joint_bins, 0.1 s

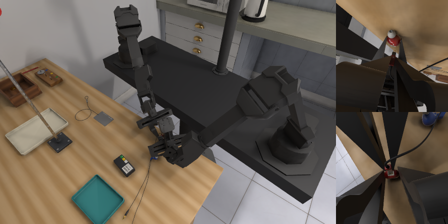R joints 60 41 83 25 24 150, 331 71 14, 13 57 -81, 94 -32 -7, 18. L joints 33 35 103 72 63 -130, 341 85 45, -37 -77 -52, 91 -42 -2, 5. Camera 651 428 688, -48 -48 -73, -69 72 -2

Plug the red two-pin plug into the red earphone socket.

128 128 128 128 128 128 67 128 128 128 128 128 128 14
